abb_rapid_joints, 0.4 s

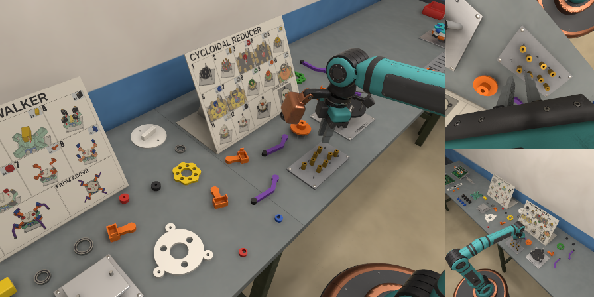R joints -15 -12 114 0 78 -57, 511 123 75, 0 0 -100, -95 30 0, 21. Base. Camera -38 772 741, 63 -36 -69, -43 -90 7
MoveAbsJ [-15.2,-12.1,114.2,0.0,78.1,-57.3], vmax, fine, tool0;
g_MoveTo 21.4;
Set_base [0.0,0.0,0.0];

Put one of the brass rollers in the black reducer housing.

MoveAbsJ [-15.0,-12.1,116.1,-0.3,75.8,-60.1], vmax, fine, tool0;
Set_base [-0.1,0.0,0.0];
